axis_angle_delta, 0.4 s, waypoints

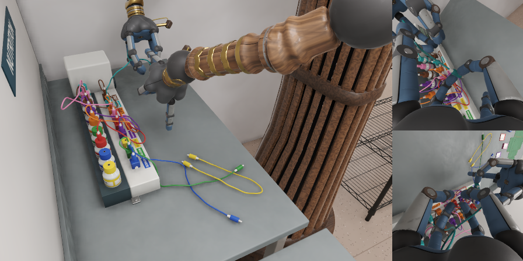R 521 -277 1072, 13 63 -77, 80 39 45, 28, tips 0 -24 179, 24 0 179, 0 24 179, -24 0 179. L 529 -173 1040, -7 -76 -64, -100 10 -1, 7, tips 0 12 161, 129 0 171, 0 -14 161, -129 0 171. Base. Camera 862 628 1562, -40 -67 -63, -86 51 1

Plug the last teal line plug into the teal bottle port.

right position: 0.6 6.8 0.9; rotation: 0.77 0.53 0.35 0.6; gripper: 2.8; thumb: 0.0 0.1 0.0; index: 0.0 0.0 0.0; middle: 0.0 0.0 0.0; ring: 0.0 0.0 0.1
left position: 0.0 0.0 -0.1; rotation: -0.41 -0.24 0.88 0.2; gripper: 0.0; thumb: 0.1 -1.6 -1.3; index: 0.0 0.0 0.0; middle: -0.2 2.5 -2.1; ring: 0.0 0.0 0.0
base: 0.0 0.0 -0.1
